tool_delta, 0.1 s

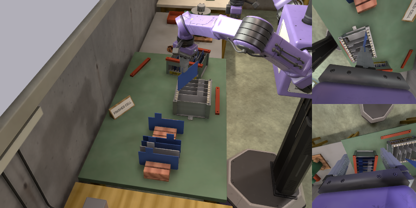R 368 652 1294, 0 100 0, -21 0 -98, 94. L 107 697 1015, 0 100 0, -77 0 64, 1. Base. Camera 944, -1 66 75, 100 2 0

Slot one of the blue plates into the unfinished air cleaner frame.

R500500500 L446523500499501566499 B500500500
